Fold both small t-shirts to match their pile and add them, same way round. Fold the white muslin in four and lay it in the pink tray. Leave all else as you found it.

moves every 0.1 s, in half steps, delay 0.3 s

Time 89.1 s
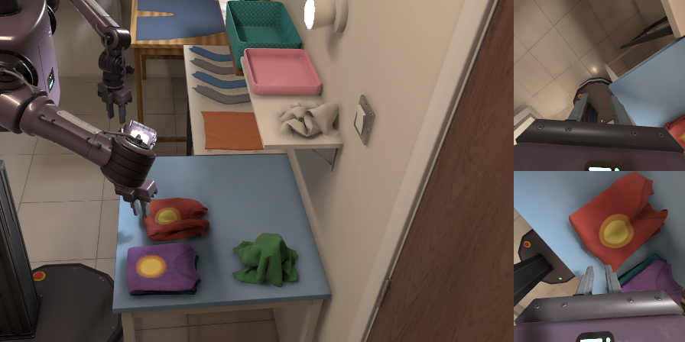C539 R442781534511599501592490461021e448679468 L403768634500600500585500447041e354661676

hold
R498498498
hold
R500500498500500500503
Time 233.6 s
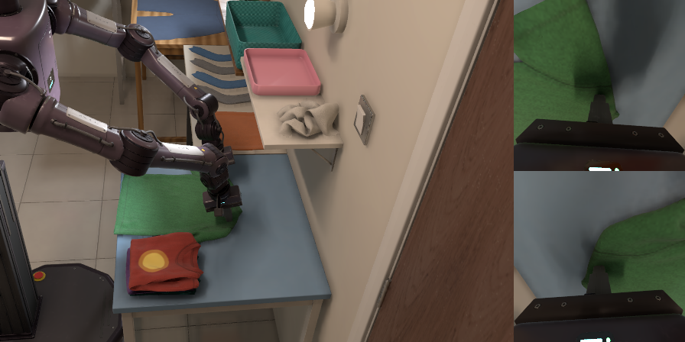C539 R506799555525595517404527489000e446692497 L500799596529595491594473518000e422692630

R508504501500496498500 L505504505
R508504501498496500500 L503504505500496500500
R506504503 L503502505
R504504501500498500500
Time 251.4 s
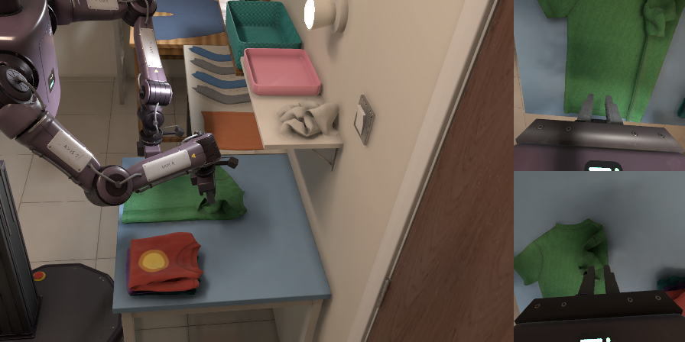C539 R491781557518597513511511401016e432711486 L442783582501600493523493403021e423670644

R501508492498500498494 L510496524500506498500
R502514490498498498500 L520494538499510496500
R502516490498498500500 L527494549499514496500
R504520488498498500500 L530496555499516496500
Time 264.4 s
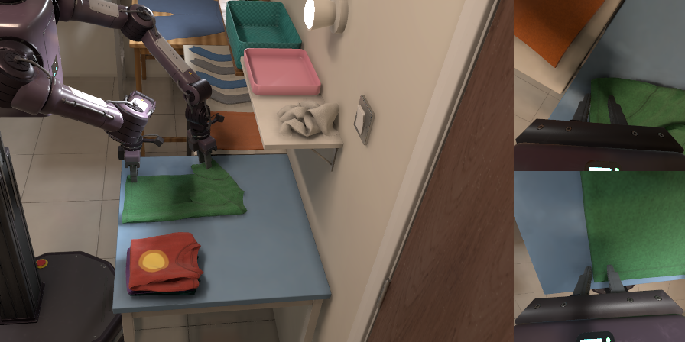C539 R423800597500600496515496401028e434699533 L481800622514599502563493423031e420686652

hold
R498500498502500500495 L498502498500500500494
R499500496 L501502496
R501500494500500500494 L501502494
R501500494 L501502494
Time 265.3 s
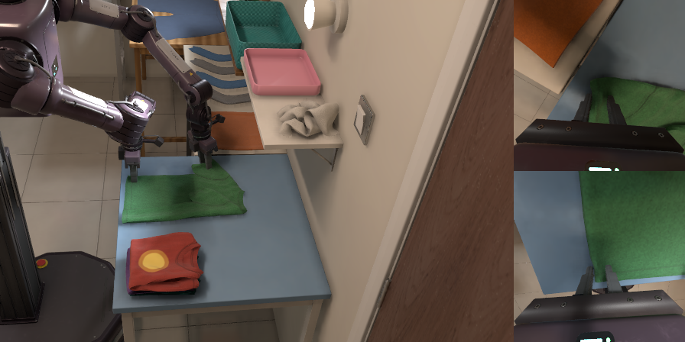C539 R423800596500600496515496401022e434699533 L482800621514599502563493423026e421686650

R502500490 L503500492500500498494
R499502492500500500497 L503500492500500498494
R499502492 L501500492500500500495
R499502492500500500497 L501500494500500500497
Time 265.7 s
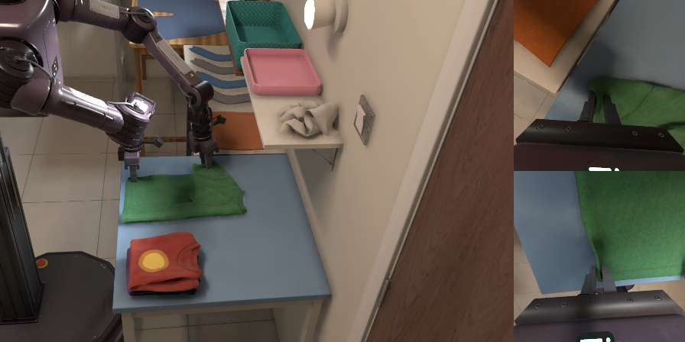C539 R424800595501600496515496401010e435699531 L483800620514599502563493423014e422686649

L499500496500500500497
hold
L498500498500500500497
hold
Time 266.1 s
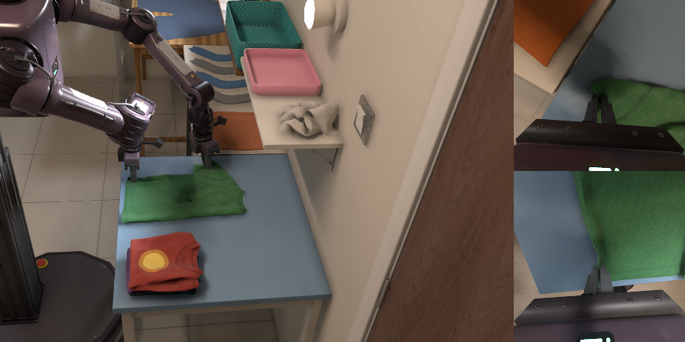C539 R424800594500600497515497401004e435699531 L483800619514599502563493423004e422686648

R501502496500500500504
L498500498500500500504
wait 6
Le492520499
Le482534501
Le478538500
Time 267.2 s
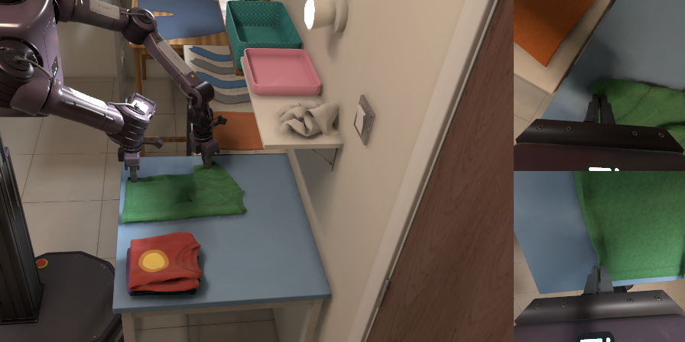C539 R424800594500600497515497401004e435699531 L483800619514599502563493423004e422686648

Le478538498
Le478538497
Le479536495
Le479536493
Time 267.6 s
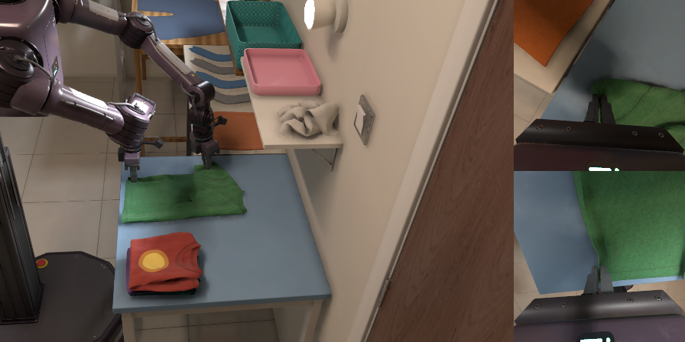C539 R424800594500600496515496401004e435699531 L483800619514599502563493423004e417694649

Le479536491
Le478536488
Le478534486
Le478534484
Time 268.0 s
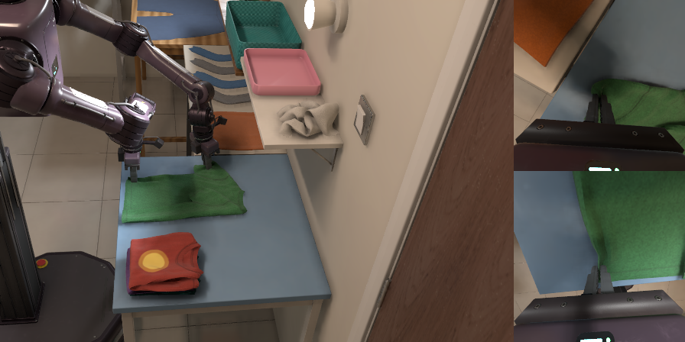C539 R424800594500600496515496401004e435699531 L483800619514599502563493423004e412701649

Le477532482
Le477532480
Le477532478
L498500498e478530476
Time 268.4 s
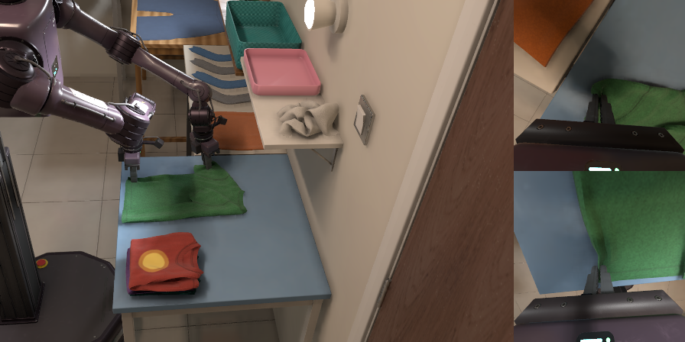C539 R424800594500600496515496401004e435699531 L483800619514599502563493423004e407709647

Le478528474
Le478528474
Le476526474
Le476524472
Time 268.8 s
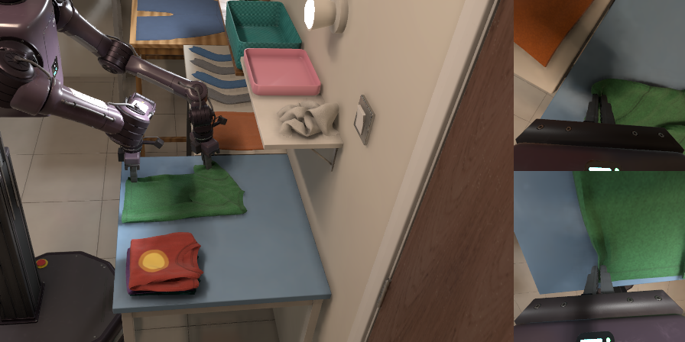C539 R424800594500600496515496401004e435699531 L483800619514599502563493423004e401716642

Le478522470
Le478520470
Le480518471
R499500496 L498498500e484516473
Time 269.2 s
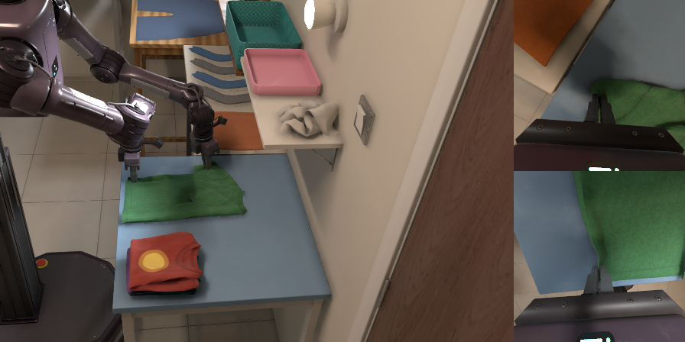C539 R424800594500600496515496401004e435699531 L483800619514599502563493423004e395721636

R499496496502502500500 L498490500502504498500e490510484
R501492496504502501500 L498480498504508499500
R501486496506500499500 L499466494508512499500
R499480494508500499500 L500458490510516500500
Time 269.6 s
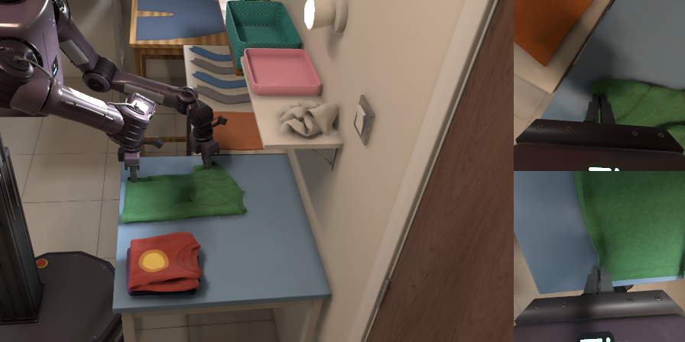C539 R424800594500600497515497401004e435699530 L483800618514599502563493422004e391725631

R499478492508500501500 L500456486510518500500
R499478492508500501500e516486476 L501458482508518499500
R499480492508500501500 L502460476508520499500
R500484488508500501500 L503462470510520500500
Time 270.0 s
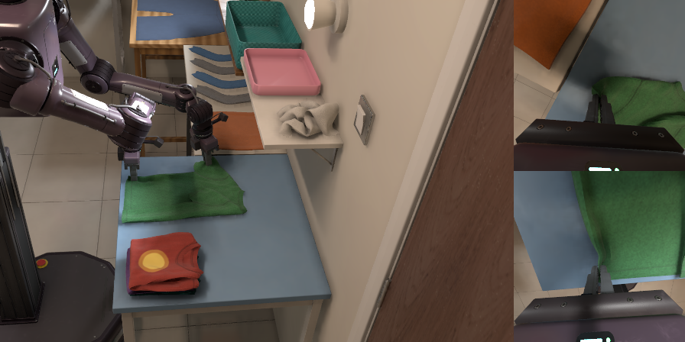C539 R424797593500600501514501401004e438698525 L484793617515599506554497416004e391725631

R500484486510500502500 L504464464510518502500
R501486484510500502500 L504468460510518502500
R501488482508500501500 L505474458510520502500
R501490482508500501500 L503480458510520502500
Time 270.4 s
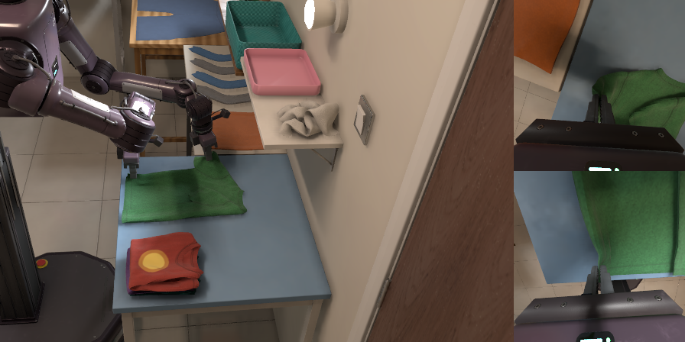C539 R424793591499600507514507401004e441696518 L484784612517598511542503409004e393724629

R501492482508500501500 L503484456510518502500
R501494482508500501500 L503488456510518502500
R501496480508500501500 L505492454510520502500
R501498480510500502500 L505498454510520502500
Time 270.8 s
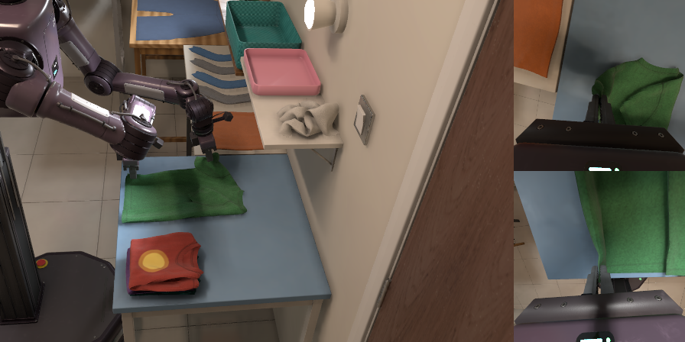C539 R425791587498599513514513402004e443695510 L486779603517597516528510405004e397723626

R501500482510500502500 L505502454510518502500
R501502482508500501500 L506506452510518502500
R501504482508500501500 L503510454510520502500
R499506484510500502500 L503514458510520502500
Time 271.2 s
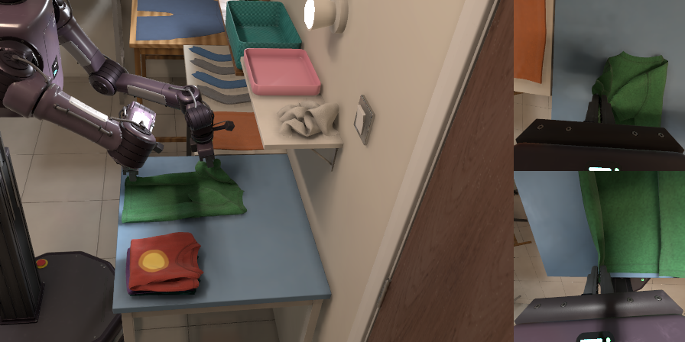C539 R425790583497598520514520403004e443694501 L487778593519596521514518403004e402720623

R499508484510500502500 L502520460510520504500
R501510484508500501500 L504526464510520504500
R500514488508500501500 L503530468512522504500
R499516492510500502500 L502534476512522504500
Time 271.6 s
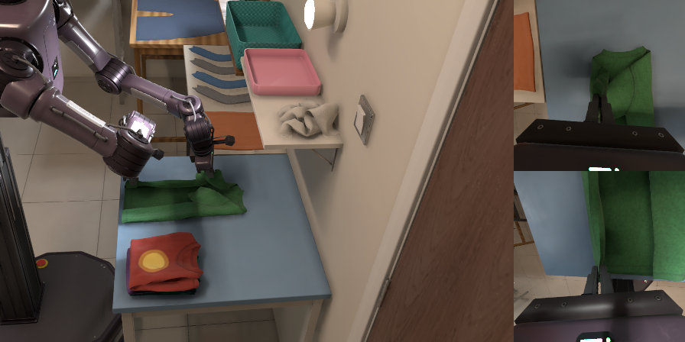C539 R426791580496596526514526405004e442694493 L488782583520595526499526404003e409715618

R499516494510500502500 L499536482510520504500
R499516494510500502500 L498538488510520504500
R498512498508500499500 L499530492510516504500
R500508498 L498522498506512501500
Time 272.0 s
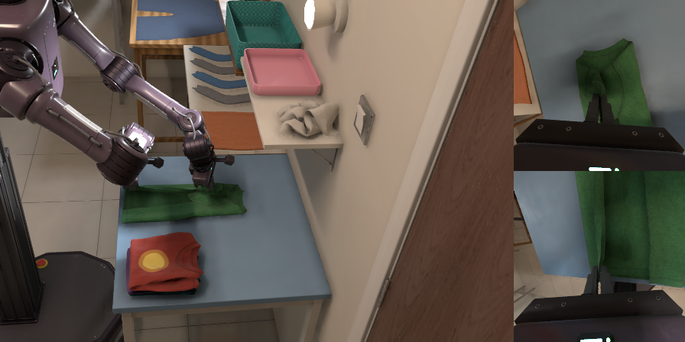C539 R426794577495594533513533407004e440695487 L490789577521593530483534408003e414710611

R498504500502500500500 L498510500502506500500
hold
hold
hold
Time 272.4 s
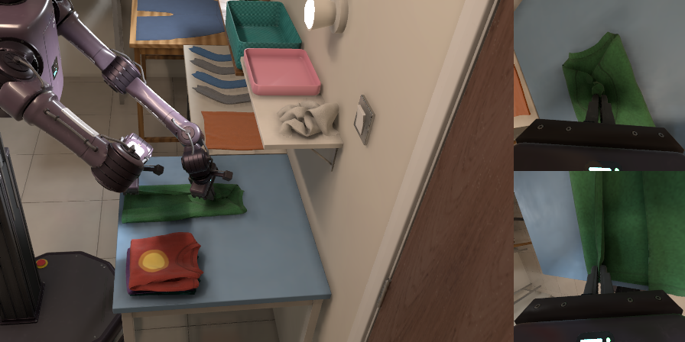C539 R427797576495593537513537408004e439696485 L490796575523591534472539412003e415707607

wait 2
L495498503
R497500504 L495496505
L495496505
L495498503
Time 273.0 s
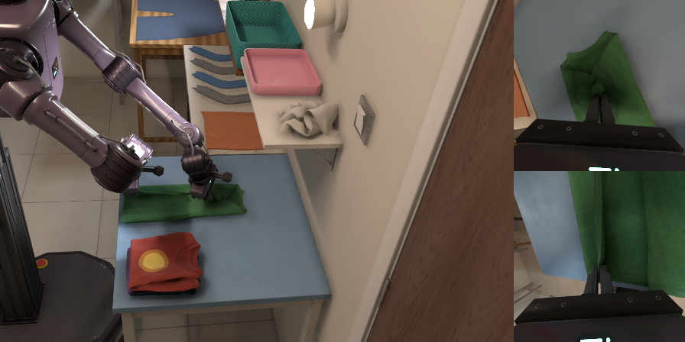C539 R426797576495593537513538408004e439696485 L490796575523591533472539412003e415708607

hold
hold
R498498502500500500512 L496496501500502500512
R498496502500500500513 L498496502500500500514
L498498502498500500500
